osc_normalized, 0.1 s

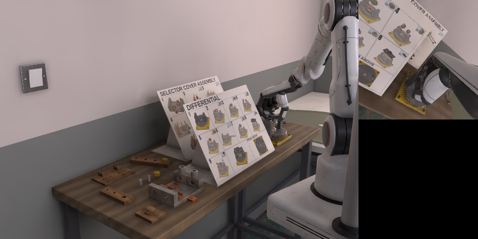R 574 -289 964, 8 2 -100, 97 24 8, 5, tips 25 48 154, 25 86 157, 9 62 105, -14 57 94, -31 56 84. Base. Camera -458 970 1457, 77 -57 -29, -60 -80 -2

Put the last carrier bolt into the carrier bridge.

[0.000, 0.000, -0.013, 0.000, 0.000, 0.000, 0.93, 0.000, 0.000, 0.000, 0.000, 0.000, 0.000, 0.000, 0.000, 0.000, 0.000, 0.000, 0.000, 0.000, 0.000, 0.000, 0.000, 0.000, 0.000]
